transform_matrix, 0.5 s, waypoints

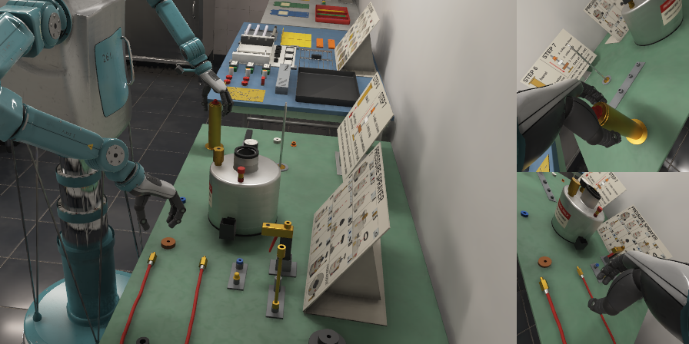R 332 -346 180, 0 0 -100, 87 50 0, 40, tips 15 19 124, 24 74 125, 6 74 125. L 332 427 145, 0 0 -100, -94 34 0, 62, tips 15 -8 125, 24 -85 126, 7 -85 125. Base. Camera 607 -1321 868, -5 88 -48, 99 10 6
right matrix: -0.496 0.868 0.004 0.332 0.868 0.496 -0.003 -0.346 -0.004 0.002 -1.000 0.180; gripper: 0.040; thumb: 0.015 0.019 0.124; index: 0.024 0.074 0.125; middle: 0.006 0.074 0.125
left matrix: -0.340 -0.940 0.005 0.332 -0.940 0.340 0.001 0.427 -0.003 -0.004 -1.000 0.145; gripper: 0.062; thumb: 0.015 -0.008 0.125; index: 0.024 -0.085 0.126; middle: 0.007 -0.085 0.125
base: 0.000 0.000 0.000

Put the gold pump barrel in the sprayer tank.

right thumb: 0.015 0.018 0.124
left gripper: 0.049; thumb: 0.015 -0.015 0.125; index: 0.023 -0.078 0.126; middle: 0.007 -0.077 0.125
